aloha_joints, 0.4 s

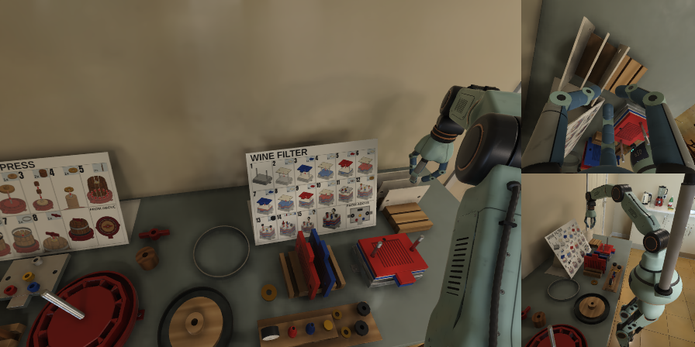R joints 36 47 57 3 71 142, 519 -381 1023, -1 0 -100, -100 -1 1, 26, tips 0 -21 147, 18 10 146, -18 10 146. Torso joints 304. Base. Head -9 44. Camera 52 197 1561, 71 -11 -69, -15 -99 0
[0.632, 0.826, 1.001, 0.059, 1.238, 2.485, 0.18, 0.000, -0.021, 0.147, 0.018, 0.010, 0.146, -0.018, 0.010, 0.146, 0.304, 0.000, 0.000, 0.000, -0.155, 0.763]

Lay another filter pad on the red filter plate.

[0.630, 0.852, 1.029, 0.061, 1.184, 2.483, 0.18, 0.000, -0.021, 0.147, 0.017, 0.010, 0.146, -0.018, 0.010, 0.146, 0.304, 0.000, 0.000, 0.000, -0.155, 0.763]
